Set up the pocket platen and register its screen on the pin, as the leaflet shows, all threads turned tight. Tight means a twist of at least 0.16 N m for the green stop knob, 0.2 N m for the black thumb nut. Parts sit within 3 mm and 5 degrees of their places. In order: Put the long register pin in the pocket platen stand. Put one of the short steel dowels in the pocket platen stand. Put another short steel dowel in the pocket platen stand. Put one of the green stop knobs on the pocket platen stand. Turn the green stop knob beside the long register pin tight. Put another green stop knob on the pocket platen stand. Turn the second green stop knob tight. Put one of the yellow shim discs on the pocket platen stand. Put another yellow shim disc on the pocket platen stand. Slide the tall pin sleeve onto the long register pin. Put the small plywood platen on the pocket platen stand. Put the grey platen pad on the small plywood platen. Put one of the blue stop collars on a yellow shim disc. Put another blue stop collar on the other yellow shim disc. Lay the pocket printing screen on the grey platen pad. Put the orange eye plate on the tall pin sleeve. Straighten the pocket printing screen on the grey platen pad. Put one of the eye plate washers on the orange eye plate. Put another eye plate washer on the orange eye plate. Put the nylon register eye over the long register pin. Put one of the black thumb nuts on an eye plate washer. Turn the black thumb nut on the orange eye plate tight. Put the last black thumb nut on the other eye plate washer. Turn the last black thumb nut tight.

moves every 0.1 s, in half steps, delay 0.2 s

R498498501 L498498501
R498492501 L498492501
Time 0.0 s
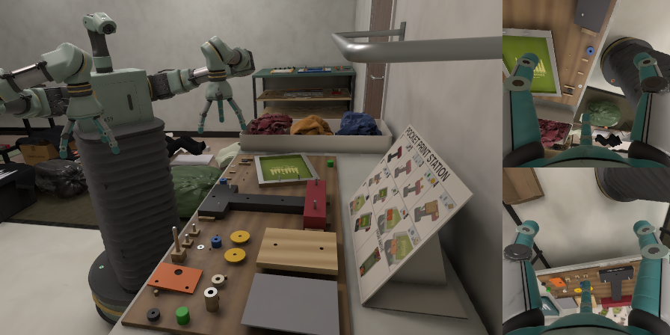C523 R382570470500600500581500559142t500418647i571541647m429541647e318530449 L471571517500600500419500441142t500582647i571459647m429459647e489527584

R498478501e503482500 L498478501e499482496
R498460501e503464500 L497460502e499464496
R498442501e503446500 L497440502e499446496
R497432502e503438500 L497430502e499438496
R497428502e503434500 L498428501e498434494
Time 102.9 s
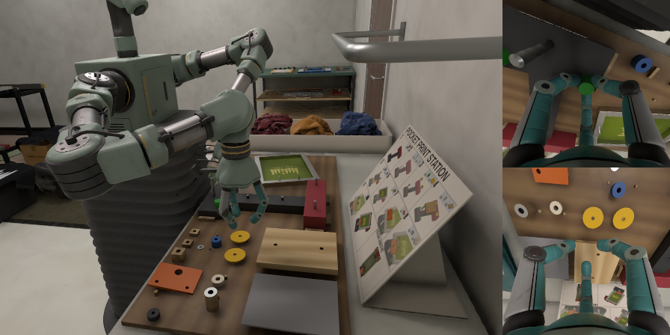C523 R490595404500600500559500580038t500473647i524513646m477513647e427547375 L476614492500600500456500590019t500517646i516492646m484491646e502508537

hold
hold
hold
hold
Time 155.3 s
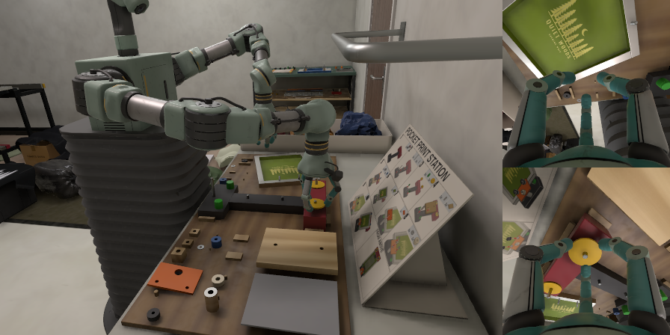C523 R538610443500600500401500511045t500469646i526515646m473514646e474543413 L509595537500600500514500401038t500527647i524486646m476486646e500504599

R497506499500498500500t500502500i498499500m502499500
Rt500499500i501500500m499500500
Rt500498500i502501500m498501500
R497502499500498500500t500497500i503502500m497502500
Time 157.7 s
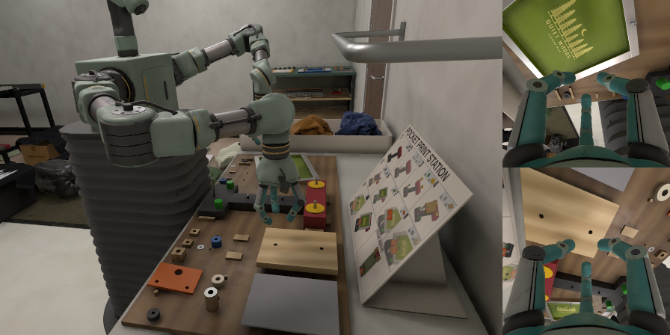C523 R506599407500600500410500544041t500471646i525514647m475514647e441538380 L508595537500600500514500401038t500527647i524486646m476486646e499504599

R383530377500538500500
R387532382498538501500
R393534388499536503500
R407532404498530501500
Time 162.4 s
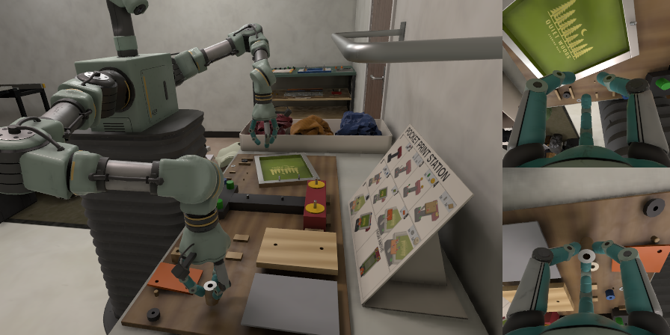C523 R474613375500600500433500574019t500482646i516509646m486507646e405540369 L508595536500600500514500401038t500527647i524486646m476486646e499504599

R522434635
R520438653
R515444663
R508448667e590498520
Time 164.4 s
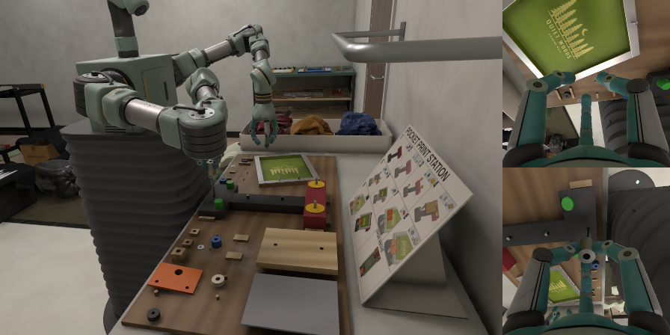C523 R464590479500600500433500574019t500482646i516509646m486508646e472546411 L509595537500600500514500401038t500527647i524486646m476486646e499504599

hold
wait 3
R497498497
hold
hold
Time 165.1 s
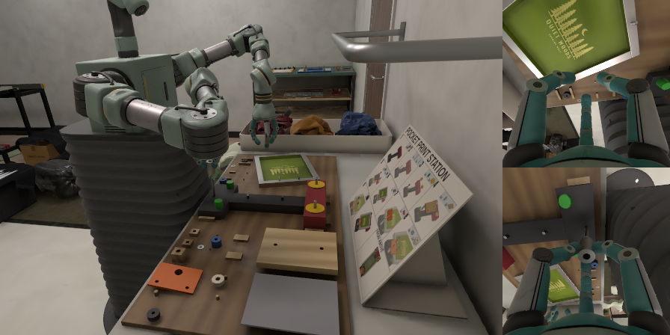C523 R464591479500600500433500574019t500482646i516509646m486508646e473546412 L509595537500600500514500401038t500527647i524486646m476486646e499504599

hold
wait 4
Rt500511495i487491493m513495494
hold
R497502499
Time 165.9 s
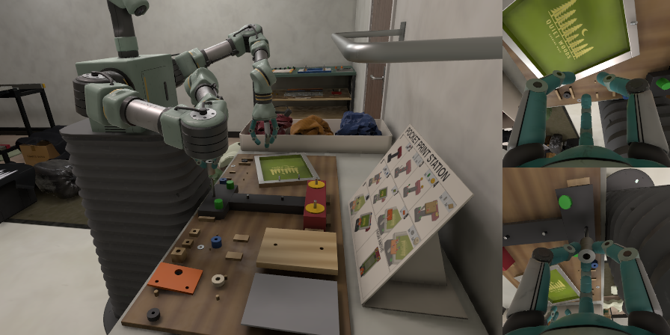C523 R464591479500600500433500574019t500482646i517509646m486508646e473546411 L509595537500600500514500401038t500527647i524486646m476486646e499504599

R497506499
R499514498
R497520499
R497520499
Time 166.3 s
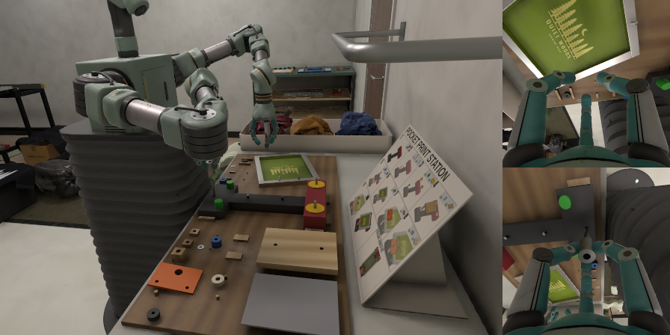C523 R464591479500600500433500574019t500482646i517509646m486508646e472547411 L509595537500600500514500401038t500527647i524486646m476486646e499504599

R497518499
R497512499
hold
R498502501
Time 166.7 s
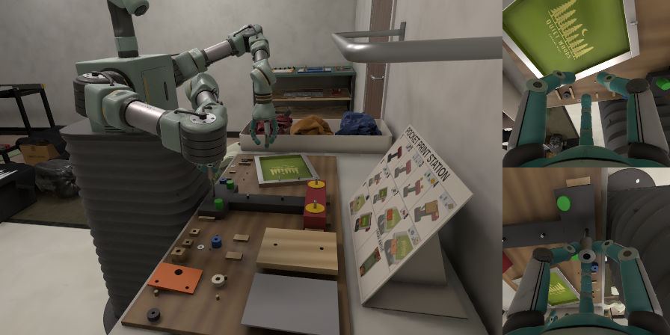C523 R464595478500600500433500574019t500482646i517509646m486508646e471549411 L509595537500600500514500401038t500527647i524486646m476486646e499504599

hold
hold
hold
R497508499
R497518499
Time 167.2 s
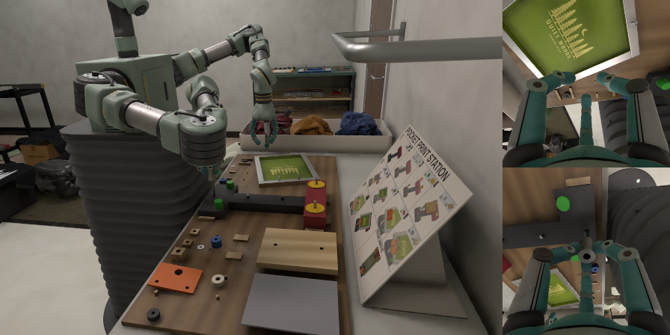C523 R464595478500600500433500574019t500482646i517509646m486508646e471550411 L509595537500600500514500401038t500527647i524486646m476486646e499504599

R497534499
R498544501
R498550501
R497552499
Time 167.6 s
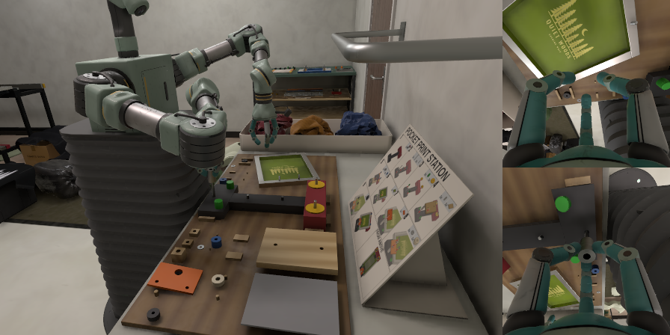C523 R464599478500600500433500574019t500482646i517509646m486508646e470552410 L509595537500600500514500401038t500527647i524486646m476486646e499504599

R497550499
R497546499
R497534499
R498524501500500500500t500508496i490493495m509495495
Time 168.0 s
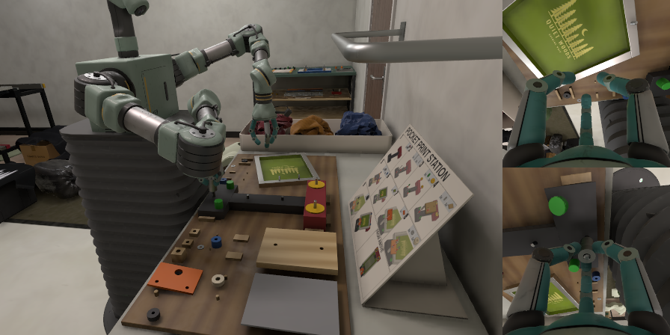C523 R464607478500600500433500574019t500482646i517509646m486508646e468558409 L509595537500600500514500401038t500527647i524486646m476486646e499504599

Rt500503499i496498499m503498499
R498504501500498500500t500499500i501500500m499500500
Rt500498500i502501500m498501500
Rt500497500i503501500m497502500
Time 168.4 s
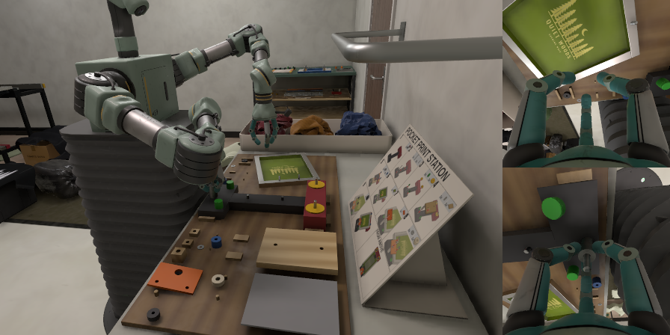C523 R464611478500600500433500574020t500482646i517510647m486508647e467560409 L509595537500600500514500401038t500527647i524486646m476486646e499504599

Rt500496500i503502500m497502500
Rt500493500i505503500m493505500
hold
Ri502502500m495503500
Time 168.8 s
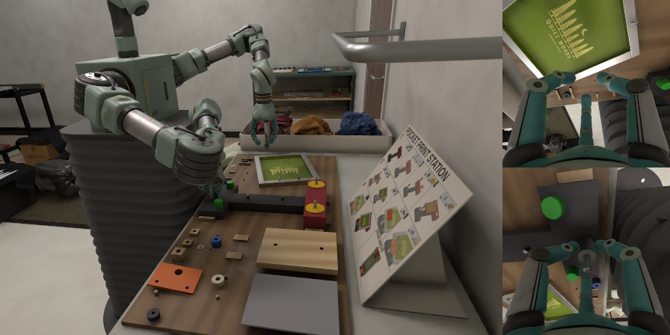C523 R464611478500600500433500574028t500478646i521511647m482510647e467560409 L509595537500600500514500401038t500527647i524486646m476486646e499504599

hold
R498490501
R497478499
R497456499
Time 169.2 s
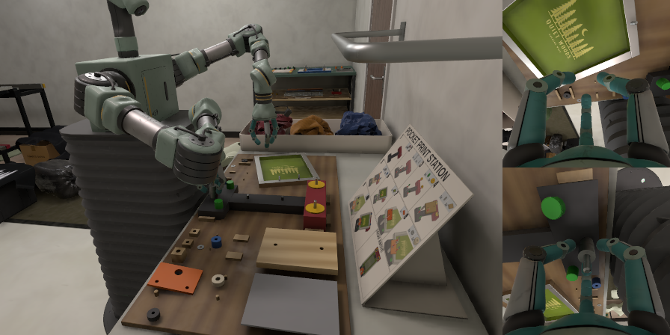C523 R464611478500600500433500574038t500473646i523513647m477514647e467560409 L509595537500600500514500401038t500527647i524486646m476486646e499504599

R501436497500498500500
R510422488500496500500
R523418475500492500500t500496500i504502500m496502500
R543428450499488498500t500487500i511506500m489506500
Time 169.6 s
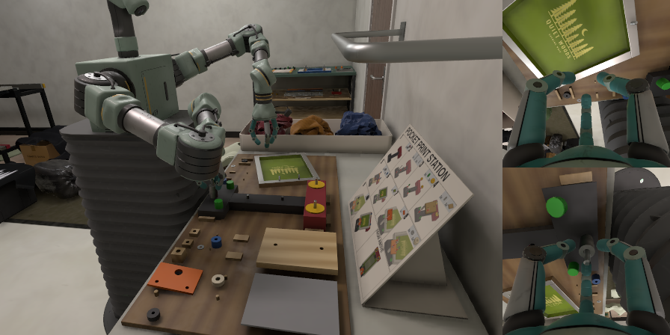C523 R464605478500600500432500574038t500473646i523513647m477514647e469554409 L509595537500600500514500401038t500527647i524486646m476486646e499504599

R565444427499482498500t500480500i518510500m483510500
R586466403499478498500t500476500i522513500m478512500
R601484386499474498500t500475500i523514500m477513500
R608496377499472498500t500477500i524514499m476514499
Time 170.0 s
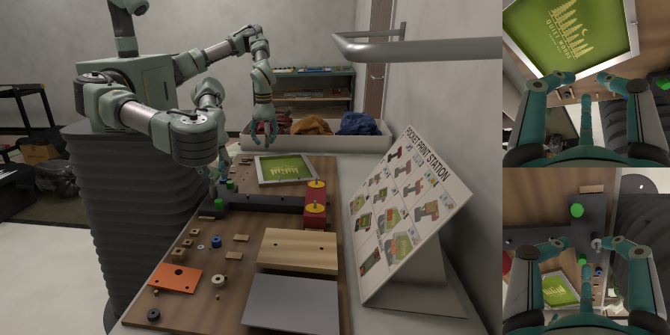C523 R471595471500600500427501569068t500457647i536521647m464521647e465544400 L509595537500600500514500401038t500527647i524486646m476486646e499504599

R612504374499470496500t500473499i524514499m476514499
R612510374499470496500t500484500
R612516374499470496500
R612522376499470496500t500496500
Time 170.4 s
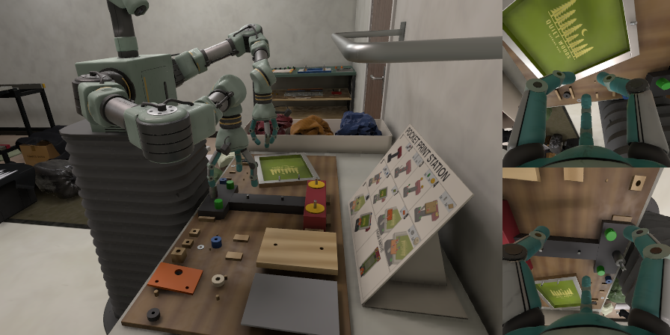C523 R488594452501600500418501557138t500423647i567539647m433539647e455538390 L509595537500600500514500401038t500527647i524486646m476486646e499504599

R612528376498470494500t500497500
R610534377496470495500t500499500
R609536379496470495500
R604540383496470495500
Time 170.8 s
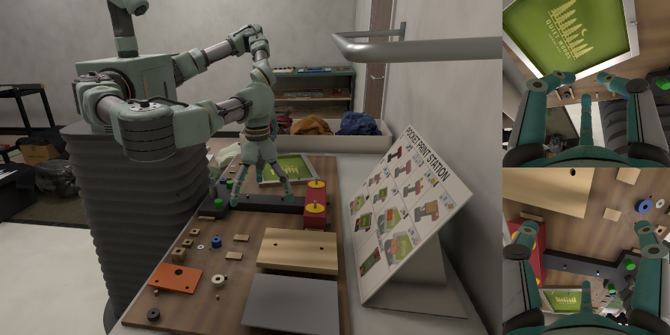C523 R506598433502600500410502543142t500417647i571541647m429541646e452537387 L509595537500600500514500401038t500527647i524486646m476486646e499504599

R599540391497472497500
R585538405497476497500
R569532426497480497500
R547524449499486496500
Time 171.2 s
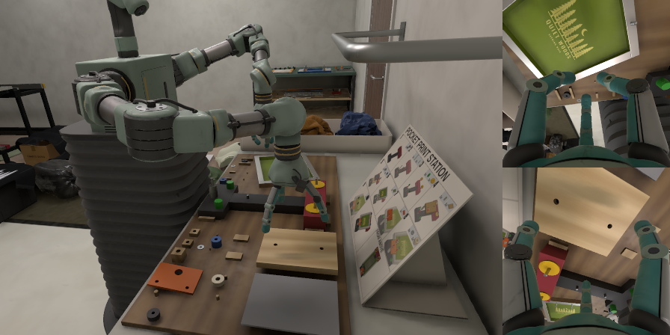C523 R522604415503600499404503529142t500418647i571541647m429541646e455538390 L509595537500600500514500401038t500527647i524486646m476486646e499504599

R528514471499490496500
R513506484
hold
hold
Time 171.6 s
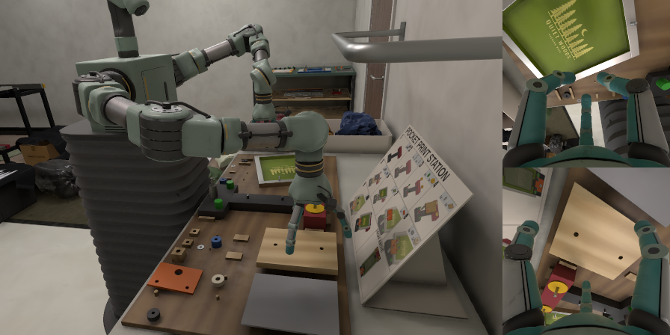C523 R530608406504600499402505522142t500418647i571541647m429541646e458540393 L509595537500600500514500401038t500527647i524486646m476486646e499504599

hold
hold
hold
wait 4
R499496503
